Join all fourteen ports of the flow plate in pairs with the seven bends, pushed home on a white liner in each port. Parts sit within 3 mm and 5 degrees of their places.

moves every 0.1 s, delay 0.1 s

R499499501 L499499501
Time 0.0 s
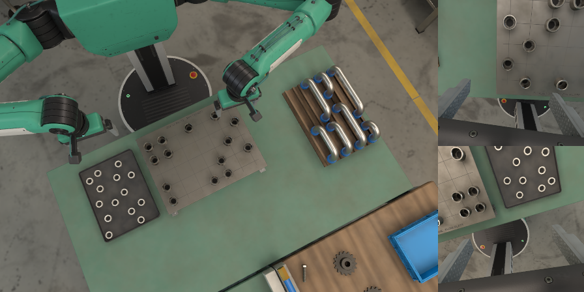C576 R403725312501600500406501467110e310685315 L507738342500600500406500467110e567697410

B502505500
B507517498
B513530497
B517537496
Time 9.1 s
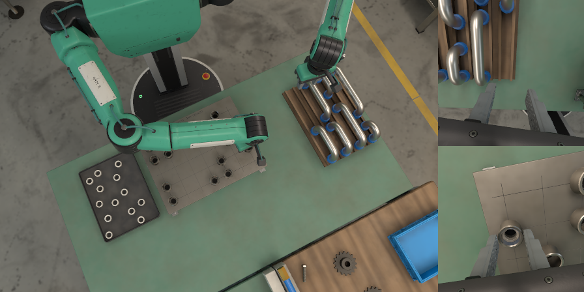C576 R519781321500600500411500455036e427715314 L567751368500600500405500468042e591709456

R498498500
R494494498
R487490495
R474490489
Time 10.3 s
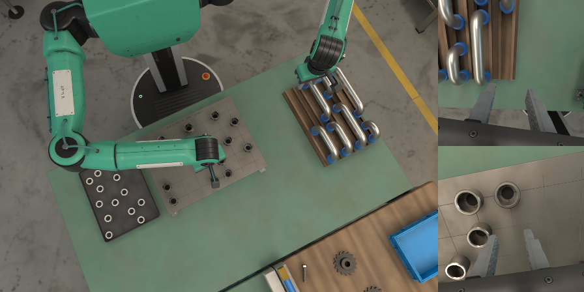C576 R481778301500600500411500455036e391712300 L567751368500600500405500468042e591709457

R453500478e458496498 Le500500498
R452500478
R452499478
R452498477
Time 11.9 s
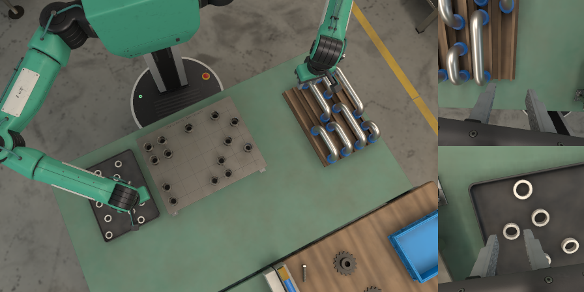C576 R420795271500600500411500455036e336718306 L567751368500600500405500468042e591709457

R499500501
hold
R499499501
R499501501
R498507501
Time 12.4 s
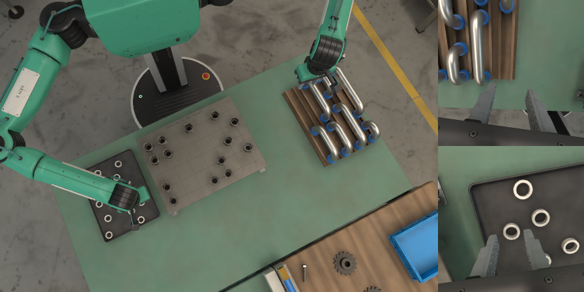C576 R420796271500600500411500455036e336718306 L567751368500600500405500468042e591709457

R497510500
R498509500
R499506501
hold
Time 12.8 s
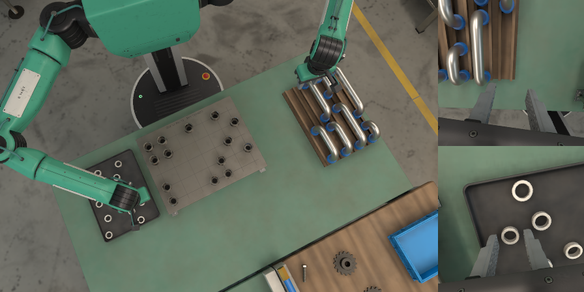C576 R419799271500600500411500455036e337719306 L567751368500600500405500468042e591709457

R499500501
R499500501500500500484
hold
hold
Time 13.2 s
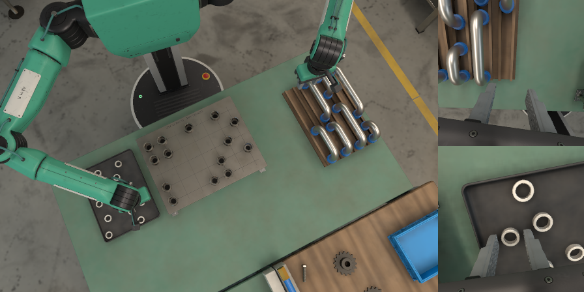C576 R419800271500600500411500455028e337720306 L567751368500600500405500468042e591709457

hold
R500498501
R500491501500500500494
R502482503
R509470509
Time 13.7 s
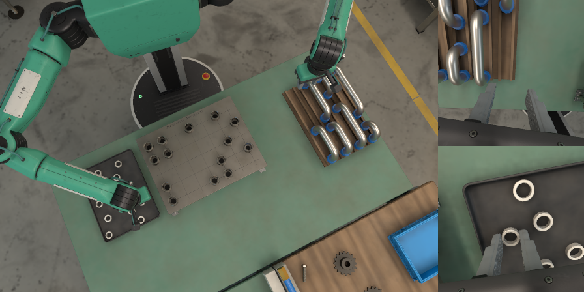C576 R420799271500600500411500455024e337719306 L567751368500600500405500468042e591709457

R517461515
R524459521e513481494
R529464525e519482493
R535475529e526489491
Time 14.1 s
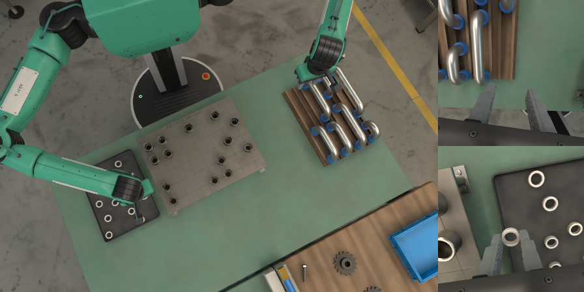C576 R427784277500600500411500455024e339713305 L567751368500600500405500468042e591709457

R539487533e531495491 Le501501497
R540495535e534497491
R540498535
R541498535
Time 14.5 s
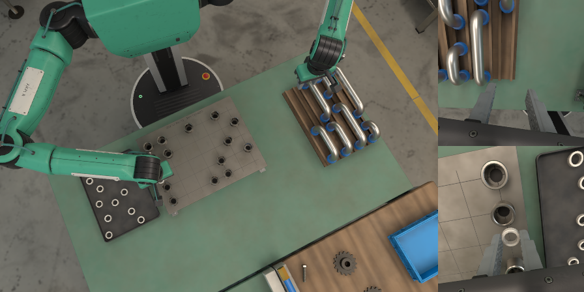C576 R443777291500600500411500455024e352709301 L567751368500600500405500468042e591710457

R541500536
R540500536
R540499535
R541499535
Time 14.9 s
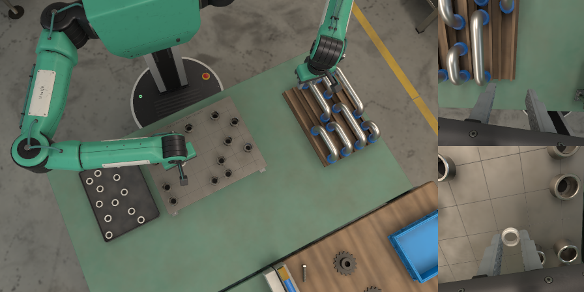C576 R462777307499600500411499455024e370710299 L567751368500600500405500468042e591710456

R541499535
R541499536
R540499535
R540499535499500499500
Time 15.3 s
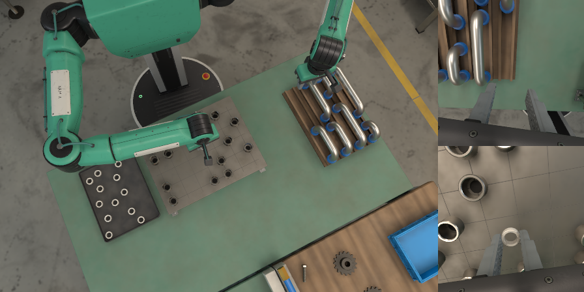C576 R480777322499600500411499455024e391711300 L567751368500600500405500468042e591710456

R540499535e547499513
R539500535
R537500532
R527502524
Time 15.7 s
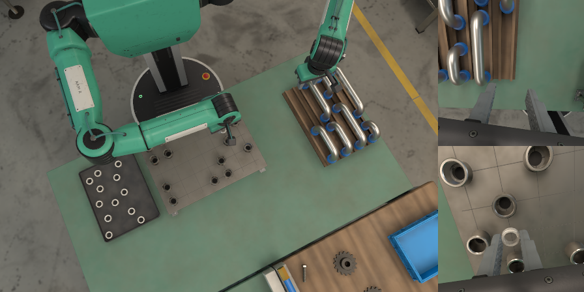C576 R498777337499600500411499455024e411710306 L567750368500600500405500468042e591709456

R517502515
R506501507
hold
R498499501
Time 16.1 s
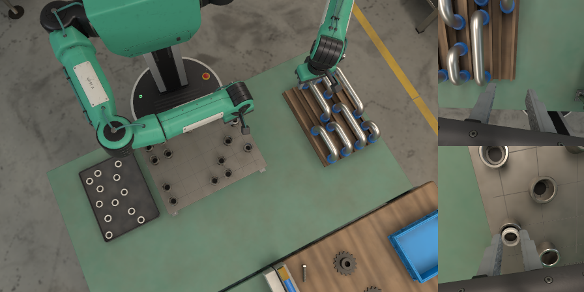C576 R507778345500600500411500455024e421712311 L567751368500600500405500468042e591709456

R499499501
hold
R499502502
R498506502
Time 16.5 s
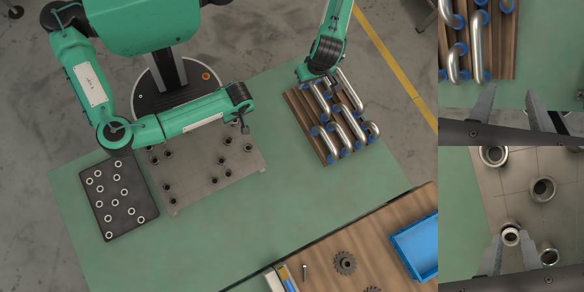C576 R507778345500600500411500455024e421712311 L567751368500600500405500468042e591709456

R498507502
R499505501
R499503500
R499501500500500500511
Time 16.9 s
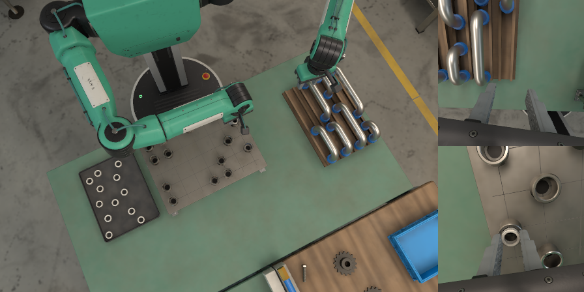C576 R507781345500600500411500455024e421713311 L567751368500600500405500468042e591709456

hold
hold
hold
R497498501
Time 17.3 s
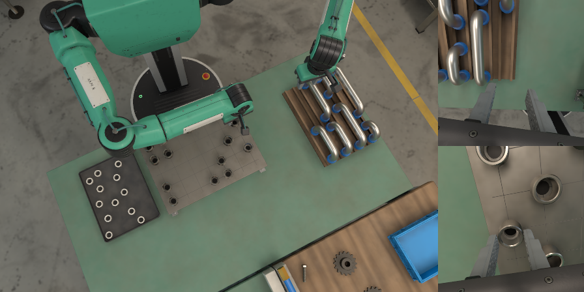C576 R507781345500600500411500455035e421714311 L567751368500600500405500468042e591709456

R493494499
R486489496
R471490491
R457494487
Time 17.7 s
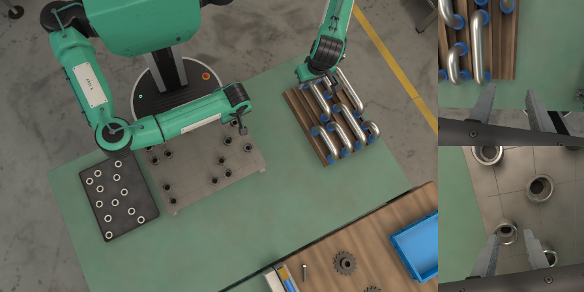C576 R504779344500600500411500455035e419712309 L567751368500600500405500468042e591709456

R449498484
R447499484
R448500484
R448500484
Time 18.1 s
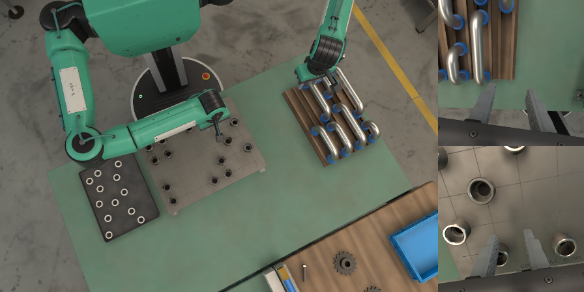C576 R484778338500600500411500455035e399710302 L567751368500600500405500468042e591709456

R447500484
R447499484
R447499483
R447500483e444497504
